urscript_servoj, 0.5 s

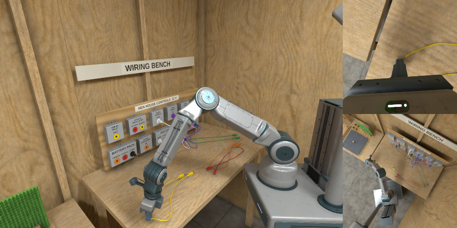R joints 8 53 40 96 -60 43 74, 620 166 21, 20 -4 -98, -20 -98 0, 0. Torso joints 520. Base. Camera 445 765 658, 9 -95 -31, -100 -8 -5
servoj([0.1480, 0.9255, 0.6950, 1.6815, -1.0425, 0.7527, 1.2909])
rq_move(255)
set_torso([0.520])
set_base([0.000, 0.000, 0.0000])

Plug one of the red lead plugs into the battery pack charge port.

servoj([0.1479, 0.9239, 0.6957, 1.6824, -1.0414, 0.7536, 1.2910])
rq_move(185)
set_base([0.000, 0.000, -0.0003])
